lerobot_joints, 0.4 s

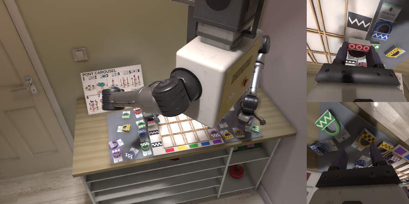R joints 0 66 -108 118 -21 -54 -71, -67 -337 81, 0 0 -100, -2 100 0, 61. L joints 62 3 -122 77 65 -54 -126, 388 -29 82, 0 0 -100, 60 80 0, 50. Torso joints 708. Base. Camera -315 715 1183, 49 -54 -68, -77 -64 -5
{"right_j1.pos": -0.4, "right_j2.pos": 66.3, "right_j3.pos": -108.2, "right_j4.pos": 117.5, "right_j5.pos": -21.4, "right_j6.pos": -54.4, "right_j7.pos": -70.6, "right_grip.pos": 65, "left_j1.pos": 62.0, "left_j2.pos": 3.1, "left_j3.pos": -122.1, "left_j4.pos": 77.4, "left_j5.pos": 64.5, "left_j6.pos": -54.5, "left_j7.pos": -125.8, "left_grip.pos": 53, "t1.pos": 707.7, "forward.pos": 0.0, "left.pos": 0.0, "turn_left.pos": 0.0}

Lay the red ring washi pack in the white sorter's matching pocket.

{"right_j1.pos": -3.0, "right_j2.pos": 66.9, "right_j3.pos": -112.5, "right_j4.pos": 106.6, "right_j5.pos": -33.2, "right_j6.pos": -46.9, "right_j7.pos": -75.6, "right_grip.pos": 65, "left_j1.pos": 57.1, "left_j2.pos": -7.7, "left_j3.pos": -121.2, "left_j4.pos": 64.6, "left_j5.pos": 66.7, "left_j6.pos": -55.5, "left_j7.pos": -130.2, "left_grip.pos": 52, "t1.pos": 707.7, "forward.pos": -0.2, "left.pos": 0.2, "turn_left.pos": 0.0}
